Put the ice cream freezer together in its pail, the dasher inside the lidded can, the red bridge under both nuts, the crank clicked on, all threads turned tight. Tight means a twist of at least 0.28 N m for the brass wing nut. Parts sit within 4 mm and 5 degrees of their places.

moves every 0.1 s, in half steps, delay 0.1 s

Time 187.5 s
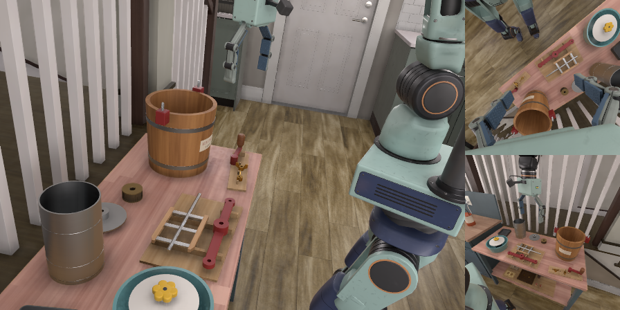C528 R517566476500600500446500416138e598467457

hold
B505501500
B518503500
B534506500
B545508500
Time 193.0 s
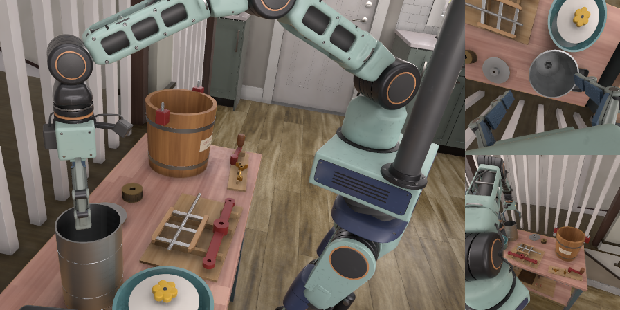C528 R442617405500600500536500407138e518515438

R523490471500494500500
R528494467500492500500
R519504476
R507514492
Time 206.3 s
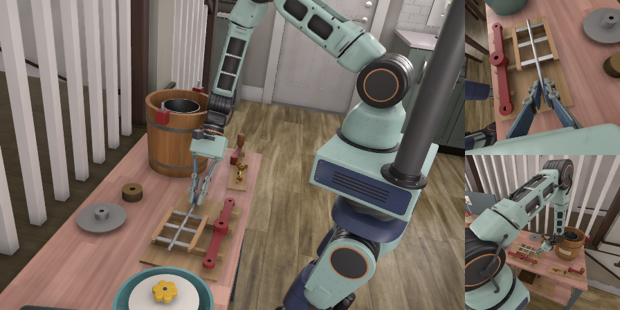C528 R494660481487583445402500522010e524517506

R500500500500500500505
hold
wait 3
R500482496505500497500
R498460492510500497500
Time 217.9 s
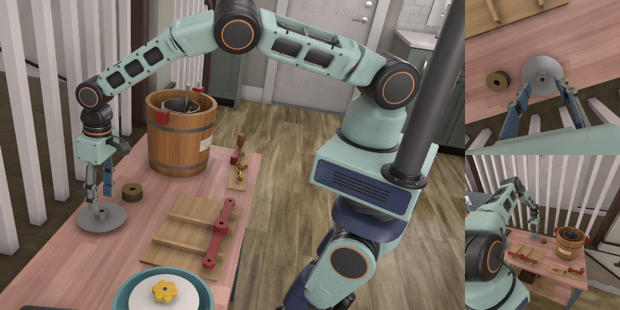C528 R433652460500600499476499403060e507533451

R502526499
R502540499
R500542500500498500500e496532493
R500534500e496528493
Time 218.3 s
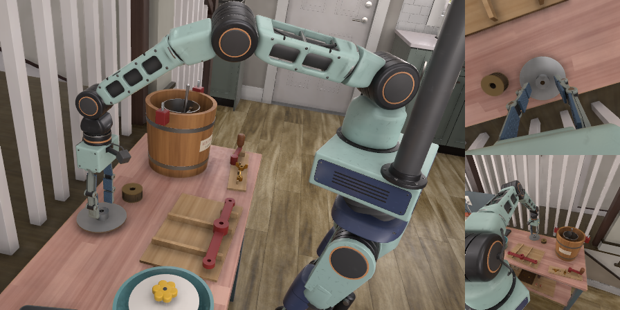C528 R434659460500600500477500403060e506539451

R499522498e499516498
hold
hold
R500500500
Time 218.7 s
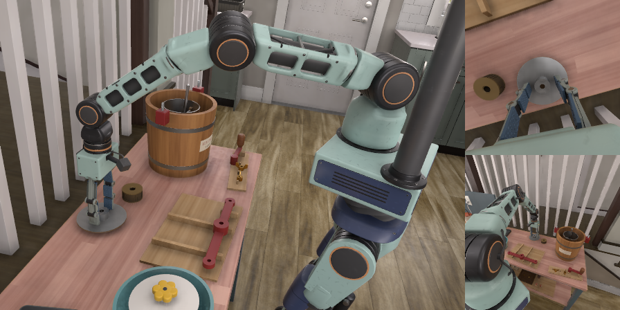C528 R433662459500600500477500403060e505542451

R500500500500500500463
hold
hold
hold
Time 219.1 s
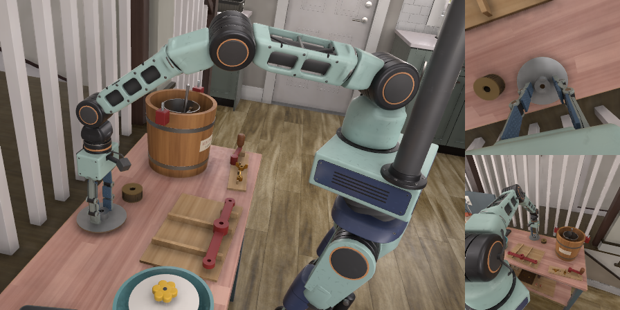C528 R433662459500600500477500403039e505542451

hold
hold
hold
hold
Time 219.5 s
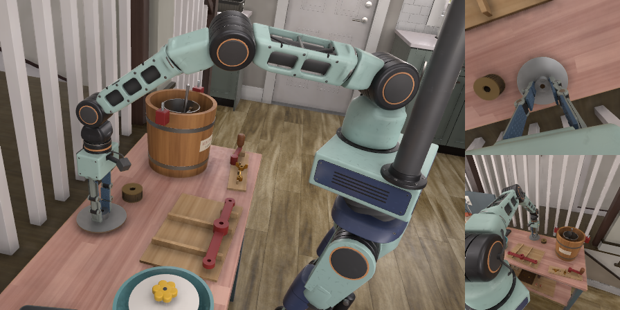C528 R433662459500600500477500403035e505542451

hold
hold
R500482500
R500458500
R500422500500502500500
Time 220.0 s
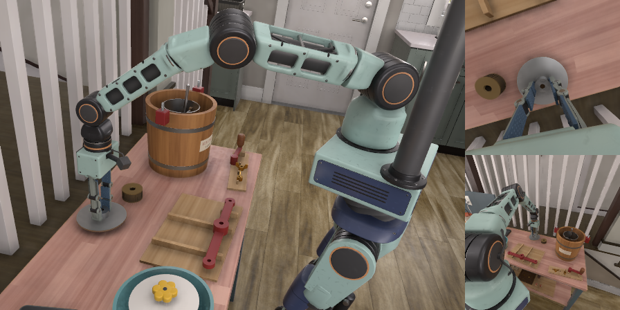C528 R433658459500600500477500403035e506538450

R503396501502506499500
R503378501502510499500
R503372501499512498500
R506374511499514498500
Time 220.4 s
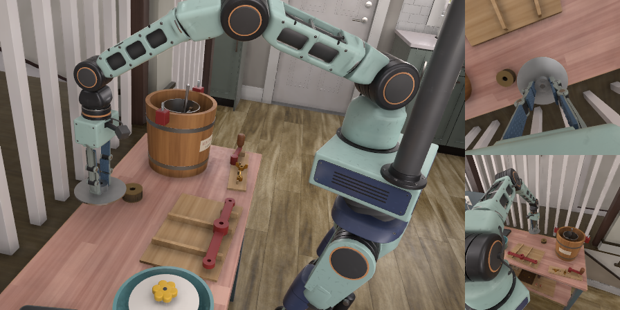C528 R434633459500600500471500404035e511522449

R511378521499516498500
R521384539499516498500
R532394558502516499500e535434515
R539412577500516500500e536440519
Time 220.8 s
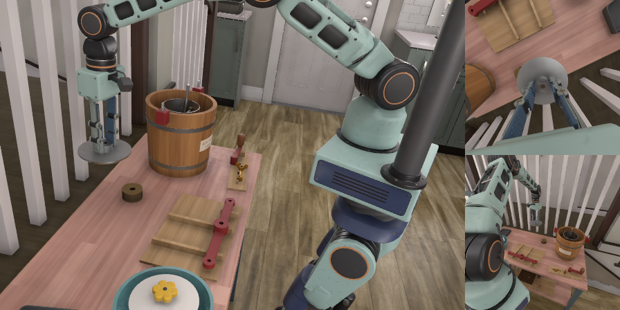C528 R438608468500600500460500408035e519507452

R545428587499516498500
R552442599499516498500
R556452606502514499500
R557456608502514499500
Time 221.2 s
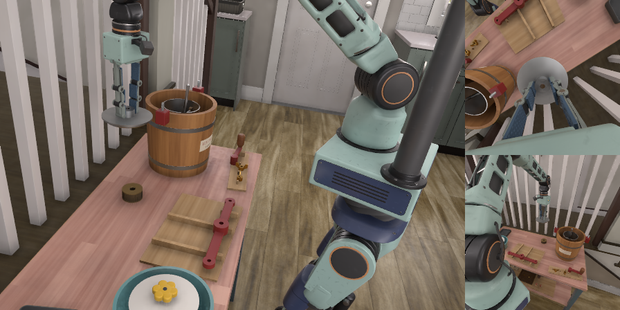C528 R448595488500600500449500414035e527495460

R554458603499512498500
R556458606499514498500
R556460606502514499500
R555460605502512499500e520484532
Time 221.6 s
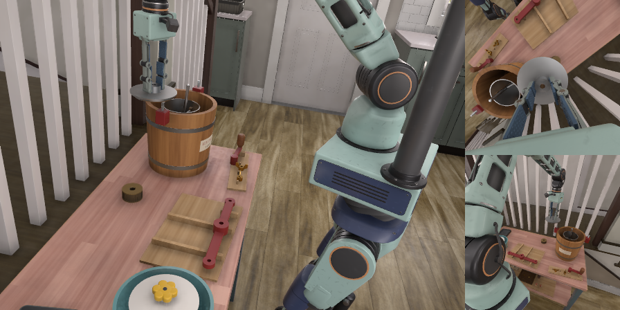C528 R460585512500600500441500419035e533489469

R555460605500512500500
R557468608500514500500
R556480606502514499500
R547510591502514499500
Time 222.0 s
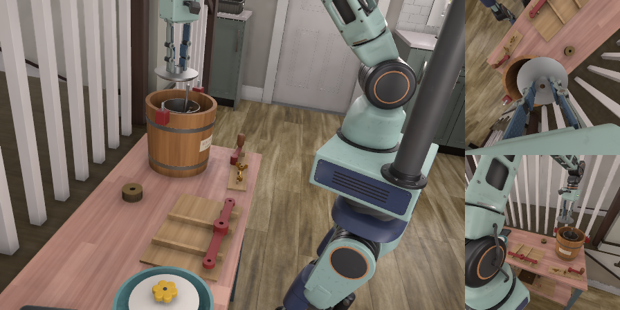C528 R472579535500600500433500426035e536487478

R535538568500514500500
R518546538
R505536513
R499518498
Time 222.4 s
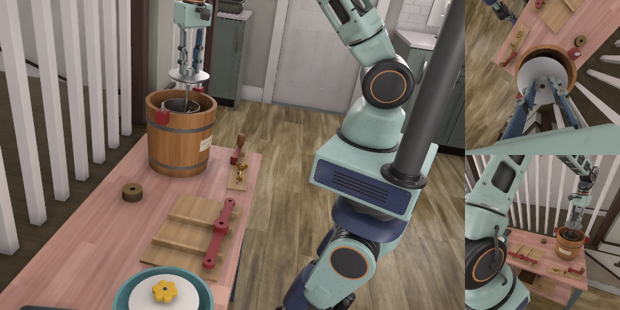C528 R477587544500600499429500430035e535490483

R501506497502500499500
hold
hold
hold
R498508501
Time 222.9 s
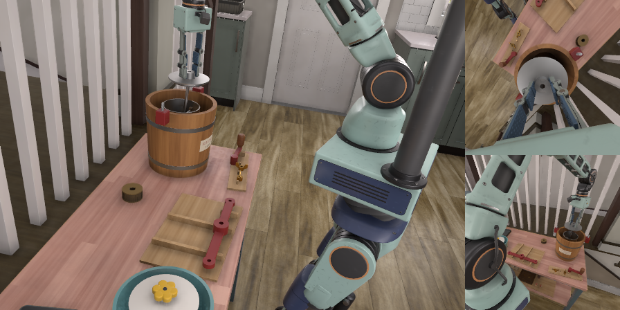C528 R477588544500600500429500430035e535490483

R498516501
R501522502
R501524502501500502500
R496526502
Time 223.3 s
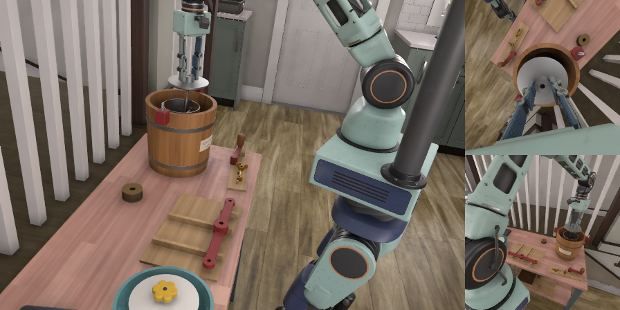C528 R477592544500600500429500430035e533491483

R489528504
R479532507
R477538508e473532508
R485548506
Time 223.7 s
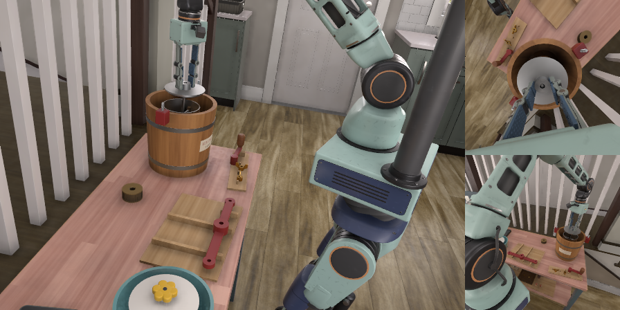C528 R474599545500600500429500430035e529496485

R495556503
R500548500
R500536500
R500528500
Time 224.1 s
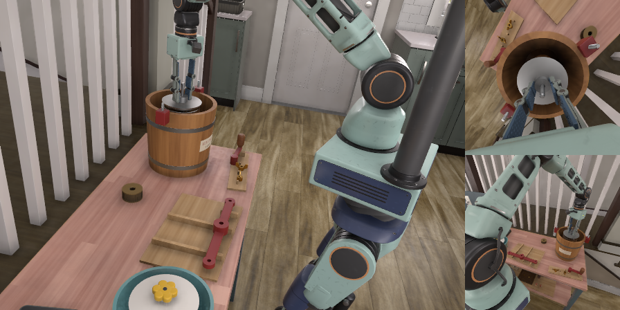C528 R473610546500600500429500430035e526501487

R502528499
R502536499
R502544499
hold
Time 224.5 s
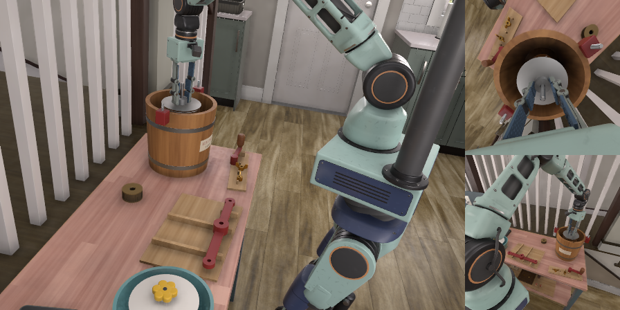C528 R473612546499600501429500429035e525501487

R501530502
R501518502
R501504502
R503500501
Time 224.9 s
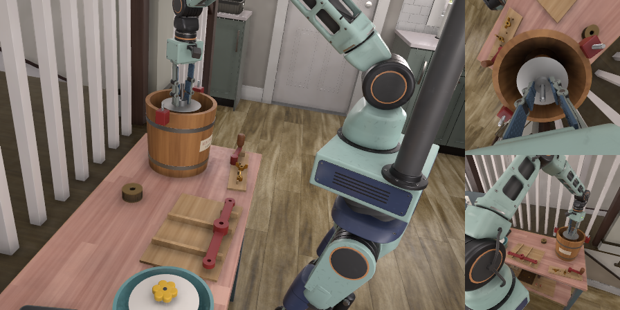C528 R473612546500600501429500429035e526501487

hold
hold
R501500502500500500517
hold
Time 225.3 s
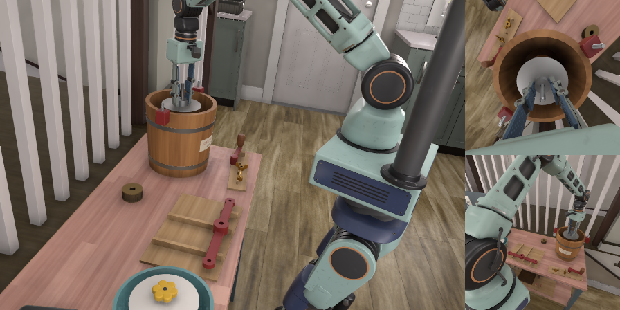C528 R473612546500600501429500430035e526501487

hold
hold
hold
hold
hold
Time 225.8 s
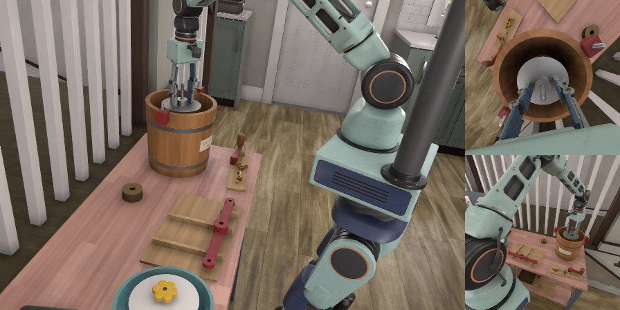C528 R473612546500600501429500430052e526501487

hold
R500484500
R500464500
R502442499
R501430497
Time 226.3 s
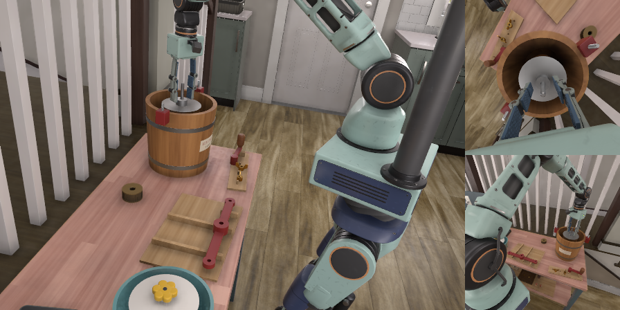C528 R473605546500600501429500430052e528498486

R500424496
R505430488499496498510
R521460450498484496500e524464464
R535494413499472494500
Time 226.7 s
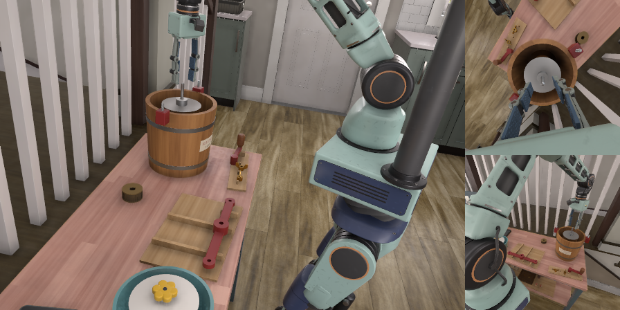C528 R475591541500600500432500426059e533491482

R543524390499472494500
R543540390500476496500
R541548396500478496500
R542550393499476494500
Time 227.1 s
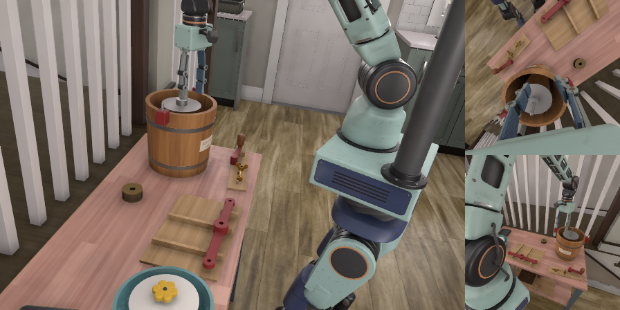C528 R484598518503600501448502415062e541483470

R540552394497474495500
R542552393497474495500
R541550396497476495500
R542550393497476495500
